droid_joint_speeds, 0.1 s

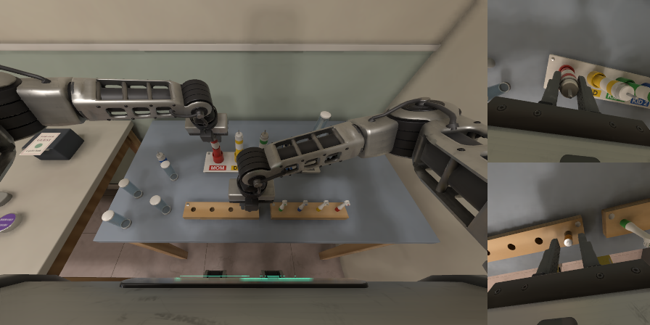R joints 74 18 -106 114 -113 78 -79, 293 -19 62, 0 0 -100, -1 -100 0, 32. L joints 83 31 -100 100 -118 72 -104, 499 102 136, 35 0 -94, 0 -100 0, 27. Torso joints 453. Base. Head 0 54. Camera 113 0 536, 58 0 -81, 0 -100 0

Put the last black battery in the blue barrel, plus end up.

[-0.01, 0.00, -0.01, -0.01, -0.01, -0.01, -0.01, 0.86, -0.02, -0.04, 0.01, -0.16, 0.03, -0.06, -0.11, 0.84, 0.000, 0.000, 0.000, 0.00, 0.00, 0.00]
